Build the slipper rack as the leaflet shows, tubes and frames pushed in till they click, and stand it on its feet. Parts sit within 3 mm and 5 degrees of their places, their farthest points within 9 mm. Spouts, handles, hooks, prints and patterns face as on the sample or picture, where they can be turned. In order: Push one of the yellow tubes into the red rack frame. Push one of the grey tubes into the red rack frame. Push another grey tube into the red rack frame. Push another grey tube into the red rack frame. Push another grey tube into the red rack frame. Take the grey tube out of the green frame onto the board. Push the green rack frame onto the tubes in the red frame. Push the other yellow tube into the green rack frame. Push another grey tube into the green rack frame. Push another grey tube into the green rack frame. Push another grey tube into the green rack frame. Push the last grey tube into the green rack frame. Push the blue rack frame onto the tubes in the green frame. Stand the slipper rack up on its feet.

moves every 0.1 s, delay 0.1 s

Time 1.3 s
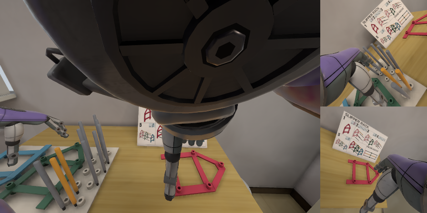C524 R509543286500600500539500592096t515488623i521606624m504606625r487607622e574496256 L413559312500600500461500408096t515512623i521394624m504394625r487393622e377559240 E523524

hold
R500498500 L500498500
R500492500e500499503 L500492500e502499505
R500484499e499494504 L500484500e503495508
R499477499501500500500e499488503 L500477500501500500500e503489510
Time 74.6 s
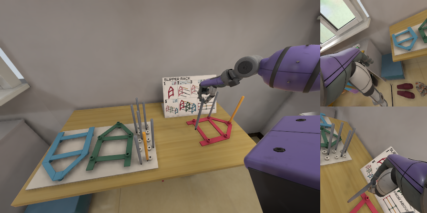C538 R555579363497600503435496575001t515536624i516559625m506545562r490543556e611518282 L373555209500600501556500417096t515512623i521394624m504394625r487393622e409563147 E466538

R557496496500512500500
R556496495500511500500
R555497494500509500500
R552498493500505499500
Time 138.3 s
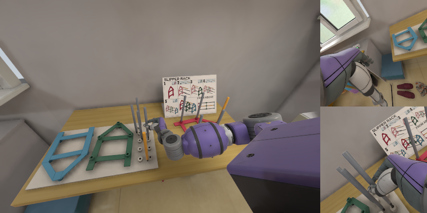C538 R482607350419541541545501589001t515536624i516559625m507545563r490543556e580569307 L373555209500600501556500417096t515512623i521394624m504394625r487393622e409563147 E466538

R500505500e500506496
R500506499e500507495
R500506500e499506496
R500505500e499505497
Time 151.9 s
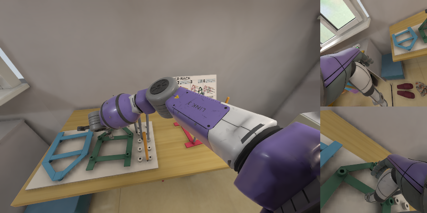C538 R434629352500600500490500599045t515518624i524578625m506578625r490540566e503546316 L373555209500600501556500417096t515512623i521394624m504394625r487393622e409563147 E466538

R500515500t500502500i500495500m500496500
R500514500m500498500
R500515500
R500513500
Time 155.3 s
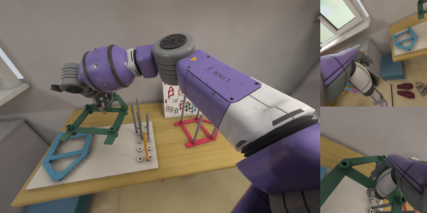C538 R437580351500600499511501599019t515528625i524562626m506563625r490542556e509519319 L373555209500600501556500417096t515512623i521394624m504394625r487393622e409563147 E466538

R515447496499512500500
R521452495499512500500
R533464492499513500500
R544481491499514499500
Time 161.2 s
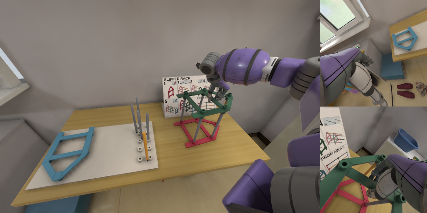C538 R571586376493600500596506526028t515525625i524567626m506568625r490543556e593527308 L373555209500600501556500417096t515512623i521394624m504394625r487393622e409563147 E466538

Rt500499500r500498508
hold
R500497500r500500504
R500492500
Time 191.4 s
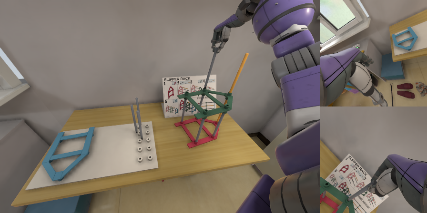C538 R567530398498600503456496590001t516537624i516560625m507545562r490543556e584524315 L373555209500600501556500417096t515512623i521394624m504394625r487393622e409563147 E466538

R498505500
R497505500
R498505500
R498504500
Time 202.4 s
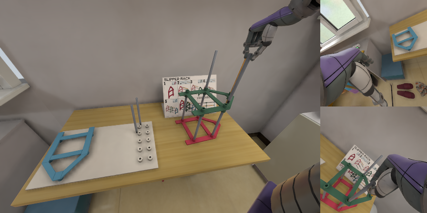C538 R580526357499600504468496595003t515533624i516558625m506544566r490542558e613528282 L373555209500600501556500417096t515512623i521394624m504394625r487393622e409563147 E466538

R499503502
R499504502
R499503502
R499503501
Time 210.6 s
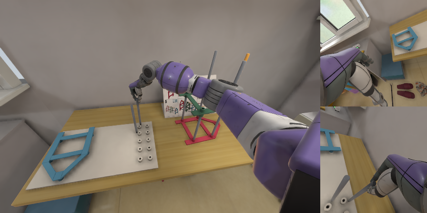C538 R466592383497600502419496558002t515533625i516557626m506543574r490540566e549549326 L373556209500600501556500417096t515512623i521394624m504394625r487393622e409564147 E466538

Rm500500497r500500497
R500497500m500500497r500500497
R500492500m500500497
R500482500m500500497r500500497
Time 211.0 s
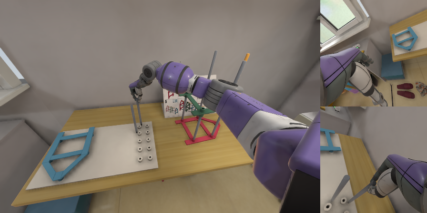C538 R466591383497600502419496558001t515534624i516557626m507543570r490540562e549549326 L373556209500600501556500417096t515512623i521394624m504394625r487393622e409564147 E466538

R501471500
R505461501500501500500m500500497r500501497
R512455502500502500500
R520453503500503500500
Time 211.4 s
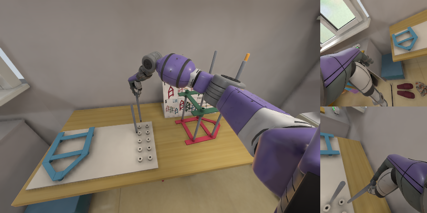C538 R467580383497600502419496559001t515534624i516557626m507543567r490540559e549545327 L373556209500600501556500417096t515512623i521394624m504394625r487393622e409564147 E466538

R529455504500504500500m500501497r500501499e518479500
R535460505499505500500e522480498
R540462505499506500500
R540465505500507500500t502512497m500501499r500501499
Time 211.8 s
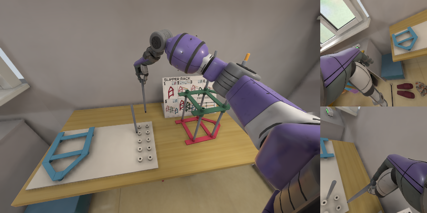C538 R478561384496600503423496563002t515534624i516557626m507544564r490542557e556536326 L373555209500600501556500417096t515512623i521394624m504394625r487393622e409563147 E466538

R541465506500507499500
R542465506500507499500
R541466506500507500500
R541465506500507500500
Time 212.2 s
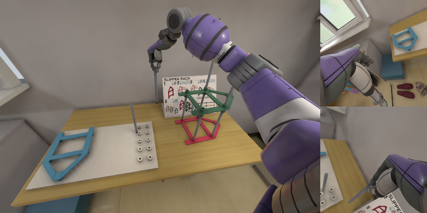C538 R497545387497600503430496572002t515534625i516557626m507545563r490543556e567529324 L373555209500600501556500417096t515512623i521394624m504394625r487393622e409563147 E466538

R541465506499507500500
R541464506500507499500
R541465506500507499500
R541465505500506500500
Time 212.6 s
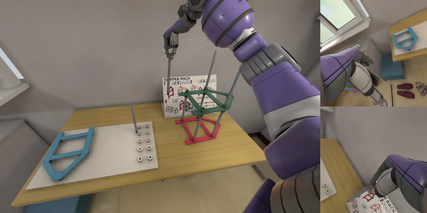C538 R513532389497600503437496578002t515534625i516557626m507545563r490543556e570525322 L373555209500600501556500417096t515512623i521394624m504394625r487393622e409563147 E466538

R542465506500505500500
R541473506500504499500e504483495
R539486506500503499500e508489495
R531500504e512499494
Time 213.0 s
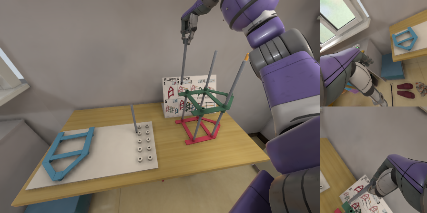C538 R532518392497600503444496582002t515534625i516557626m507545563r490543556e572517320 L373555209500600501556500417096t515512623i521394624m504394625r487393622e409563147 E466538

R517513503500501500500
R506518501
R501516500
R499512500
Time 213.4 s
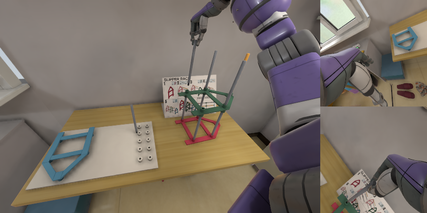C538 R539522393498600503445496583002t515534625i516557626m507545563r490543556e576520319 L373555209500600501556500417096t515512623i521394624m504394625r487393622e409563147 E466538

R499510500
R500508500
hold
hold
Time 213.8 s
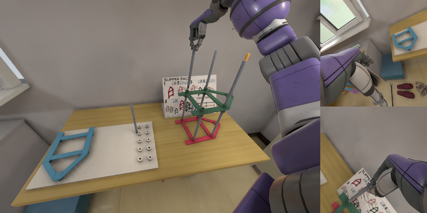C538 R539526393498600503445496583002t515534625i516557626m507545563r490543556e578522318 L373555209500600501556500417096t515512623i521394624m504394625r487393622e409563147 E466538

hold
R499500500
R499502501
R499503502
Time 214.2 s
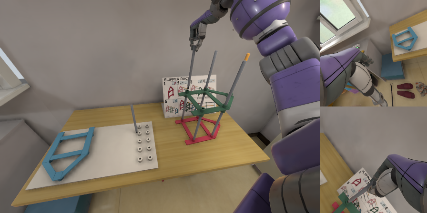C538 R539526393497600503445496583002t515534625i516557626m507545563r490543556e578522318 L373555209500600501556500417096t515512623i521394624m504394625r487393622e409563147 E466538

R499503502
R499503501
R499504500
R500504500
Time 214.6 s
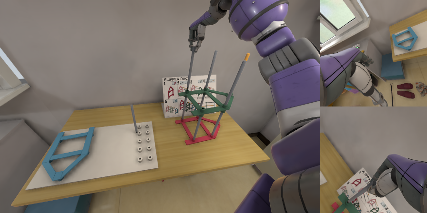C538 R538528394498600503445496583002t515534625i516557626m507545563r490543556e578523318 L373555209500600501556500417096t515512623i521394624m504394625r487393622e409563147 E466538

R500504500
R500505500
R499506500
R500505500
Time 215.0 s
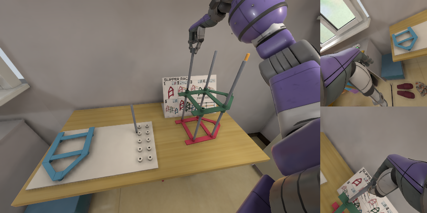C538 R538530394498600503445496583002t515534625i516557626m507545563r490543556e579524318 L373555209500600501556500417096t515512623i521394624m504394625r487393622e409563147 E466538

R501505500
R501506500
R501506500
R501504500
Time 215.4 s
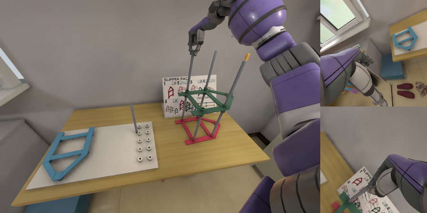C538 R538532394498600503445496583002t515534625i516557626m507545563r490543556e580525317 L373555209500600501556500417096t515512623i521394624m504394625r487393622e409563147 E466538

hold
hold
hold
Rt503518494i503482493
R500502499t503523491i504478490
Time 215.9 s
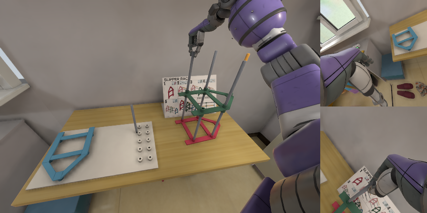C538 R539533394497600503445496583002t515534625i516557626m507545563r490543556e581526317 L373555209500600501556500417096t515512623i521394624m504394625r487393622e409563147 E466538

R500503499
R500504500t503524491i504477490
R500506500
R500507500
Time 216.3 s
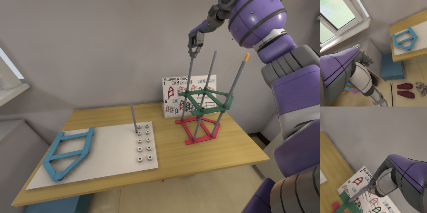C538 R538534394497600503445496583001t515535624i518557626m507545563r490543556e581526317 L373556209500600501556501417096t515512623i521394624m504394625r487393622e409563147 E466538

R501507500
hold
hold
R500503500t502512496i501487495
R500500500t501500500i500499500
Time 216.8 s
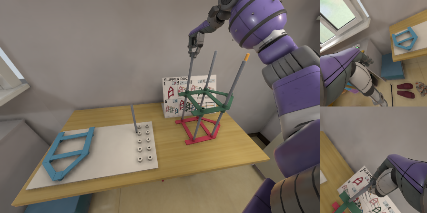C538 R538534393497600503445496583001t515535624i517557626m507545563r490543556e582526317 L373556209500600501556500417096t515512623i521394624m504394625r487393622e409564147 E466538

R499495500t500499500i500501500
R499488499t500499500i500501500
R496477498t500499500i500502500
R490473496t500498500i500502500
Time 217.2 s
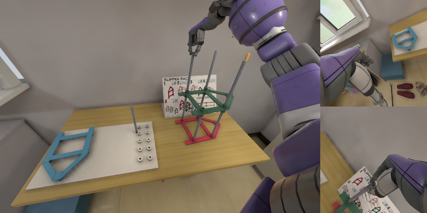C538 R538531393497600503445496583004t515533625i517559626m507545563r490543556e580525317 L373555209500600501556500417096t515512623i521394624m504394625r487393622e409563147 E466538

R475486492500498500500t500494499i499507499m500499504r500499504
R461506487500497499500t500496500i498506499m500498507r500499505e496502502
R455522484500495499500i498504499m500498507r500499505
R457528484500494500500i499501500m500500506r500499505
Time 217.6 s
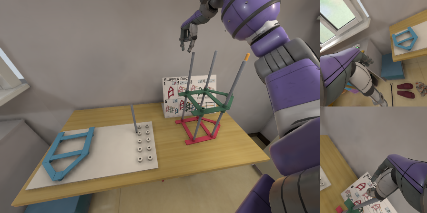C538 R526528389498600503442496581011t515528624i516565625m507544568r490542560e576523319 L373555209500600501556500417096t515512623i521394624m504394625r487393622e409563147 E466538

R457531485500492501500m499500505r500499505
R458531485500492501500m500500502
R458531485500491500500m500500502
R456531484500491500500
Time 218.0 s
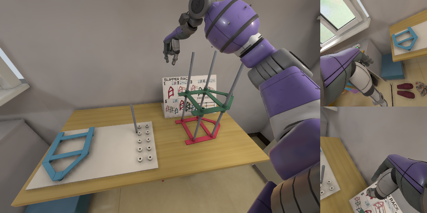C538 R506542382498600503432496573011t515528625i516566625m507543573r490540565e574530321 L373555209500600501556500417096t515512623i521394624m504394625r487393622e409563147 E466538

R457530485500491500500
R458531485499491500500e486509506
R457532485499491500500
R458530485500492500500
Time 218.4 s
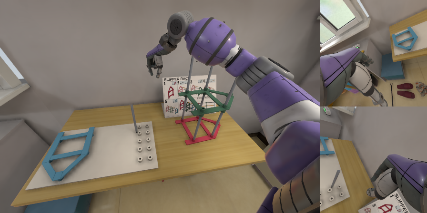C538 R489555375498600502423497564011t515528625i516566625m507543574r490540566e568534323 L373555209500600501556500417096t515512623i521394624m504394625r487393622e409563147 E466538

R457530485500492500500
R458532485500493500500
R460534486500494501500
R463536487500495501500
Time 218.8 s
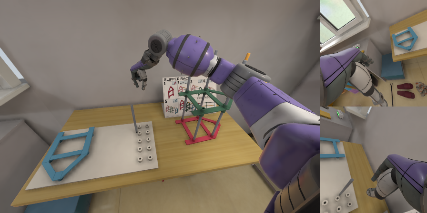C538 R471568369498600502417497556011t515528625i516566625m507543574r490540566e558540326 L373555209500600501556500417096t515512623i521394624m504394625r487393622e409563147 E466538

R472536490
R482533493e490511500
R491526496
R497518499
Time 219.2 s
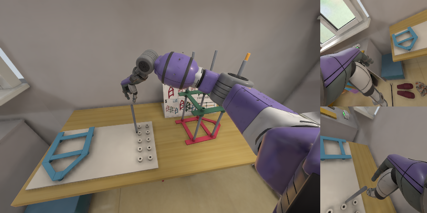C538 R462581366498600502416497554011t515528625i516566625m507543574r490540566e553545326 L373555209500600501556500417096t515512623i521394624m504394625r487393622e409563147 E466538

R499509500
R500503500
hold
hold
R501503500
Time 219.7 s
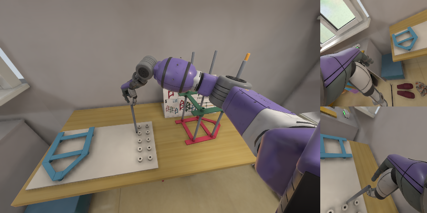C538 R462584366497600502416497554011t515528625i516566625m507543574r490540566e553546326 L373555209500600501556500417096t515512623i521394624m504394625r487393622e409563147 E466538

R501507501
R501512501
R500515501500499500500
R500515500
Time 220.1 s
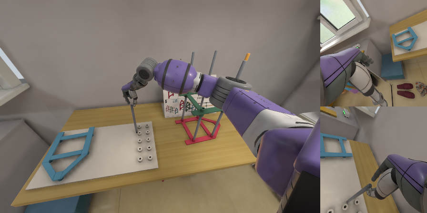C538 R462586366497600502416497554011t515528625i516566625m507543574r490540566e554547326 L373555209500600501556500417096t515512623i521394624m504394625r487393622e409563147 E466538

R500511500
hold
R500502500
hold
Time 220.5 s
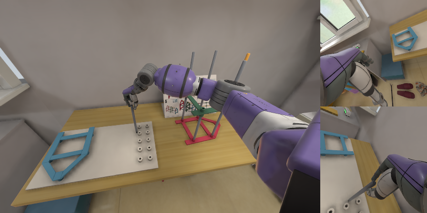C538 R462591366497600502415497553011t515528625i516566625m507543574r490540566e554549325 L373555209500600501556500417096t515512623i521394624m504394625r487393622e409563147 E466538

hold
Rt500506500i500495500
hold
Rt500506500i500495500
Rt500505500i500495500
Rt500505500i500495500
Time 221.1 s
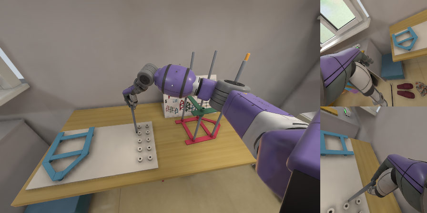C538 R462591366497600502415497553003t515534625i516561626m507543574r490540566e554549325 L373555209500600501556500417096t515512623i521394624m504394625r487393622e409563147 E466538

Rt500503499i500497499
Rt501507497i501493497m500500499r500500499
Rt501511496i502489496m500500497r500500497
R500497500t501512496i502489496
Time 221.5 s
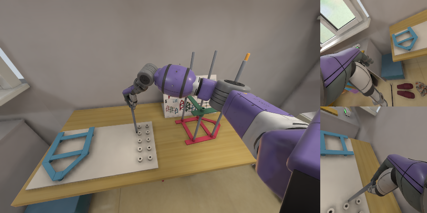C538 R462591366497600502415497553001t515535624i516559625m507544573r490540565e554549325 L373555209500600501556500417096t515512623i521394624m504394625r487393622e409563147 E466538

R500491500i502489496m500500497r500500497
R500482500m500500497r500500497
R501472499m500500497
R506462499501501500500m500500497r500500497
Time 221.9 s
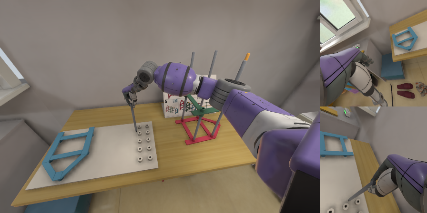C538 R462586366497600502415497553001t515536624i516558625m507544569r490541561e554547326 L373555209500600501556500417096t515512623i521394624m504394625r487393622e409563147 E466538

R513455498500502500500
R523454496500504500500t502512496m500500497r500501497e518479499
R532456494500505501500e527479496
R538463493500506500500m500500497
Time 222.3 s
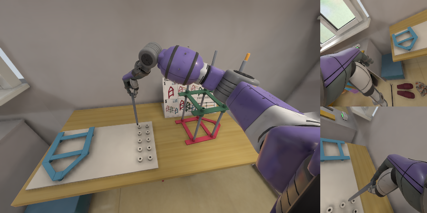C538 R469568365497600503418496557000t515536624i516559625m507544566r490541558e561539325 L373555209500600501556500417096t515512623i521394624m504394625r487393622e409563147 E466538

R541467493499507500500r500501499
R543468493499508500500
R545468493500508500500m500501498r500501499
R545468493500509499500
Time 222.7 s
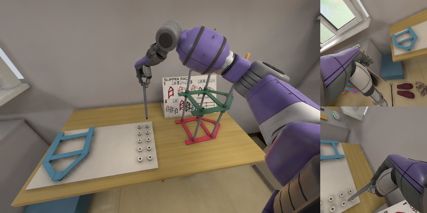C538 R484556362496600503423496564000t515536624i516559625m507544564r490542557e571535322 L373556209500600501556500417096t515512623i521394624m504394625r487393622e409563147 E466538

R544470492499509499500
R545469492499509500500
R543469493500508500500
R543469493500508500500
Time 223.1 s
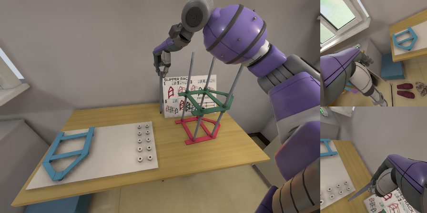C538 R505541359497600503433495574001t515536624i516559625m507545562r490543556e586530314 L373555209500600501556500417096t515512623i521394624m504394625r487393622e409563147 E466538

R544469493500509500500
R544469493500509500500
R545468492500508499500
R545469492499507499500
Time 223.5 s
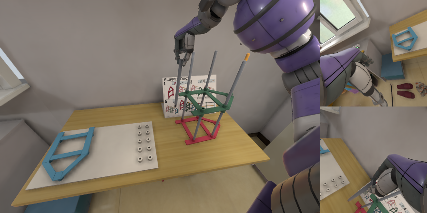C538 R521530356497600504442495581001t515536624i516559625m507545562r490543556e592527310 L373555209500600501556500417096t515512623i521394624m504394625r487393622e409563147 E466538

R545469492499506500500
R543478493500505500500
R542489493
R533503495500502499500
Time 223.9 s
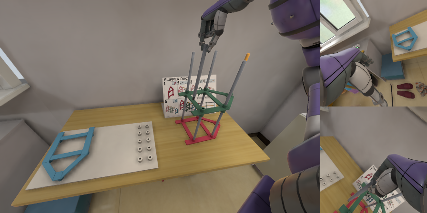C538 R542517352497600504450495586001t515536624i516559625m507545562r490543556e599526302 L373555209500600501556500417096t515512623i521394624m504394625r487393622e409563147 E466538

R518514497
R506518499
R501515500
R499512500
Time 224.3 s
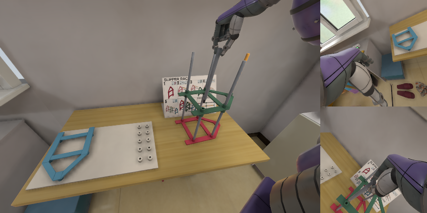C538 R549522351498600504451495587001t515536624i516559625m507545562r490543556e605527295 L373555209500600501556500417096t515512623i521394624m504394625r487393622e409563147 E466538

R499511500
R500508500
hold
hold
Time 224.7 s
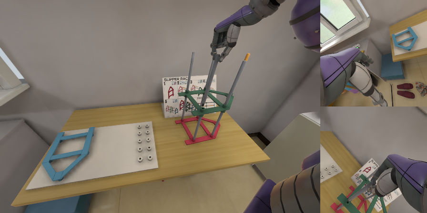C538 R549526351498600504451495587001t515536624i516559625m507545562r490543556e606528293 L373555209500600501556500417096t515512623i521394624m504394625r487393622e409563147 E466538

hold
R501501500
R501503499
R501505499
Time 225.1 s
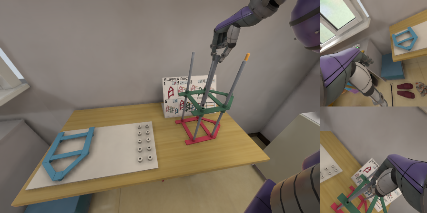C538 R549527351498600504451495587001t515536624i516559625m507545562r490543556e607528293 L373555209500600501556500417096t515512623i521394624m504394625r487393622e409563147 E466538

R501505499
R501505500
R500505500
R500505500
